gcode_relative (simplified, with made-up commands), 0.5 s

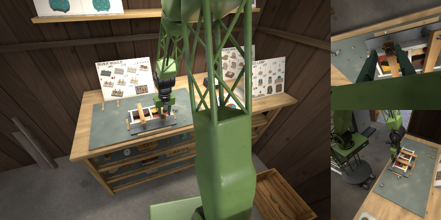R 605 96 959, 0 0 -100, -17 99 0, 46. Base. Camera 22 181 1534, 73 -11 -67, -15 -99 0

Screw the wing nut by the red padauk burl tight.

G91 G1 X-0.9 Y7.2 Z-11.1 A0.0 B0.0 C0.0 S3.7
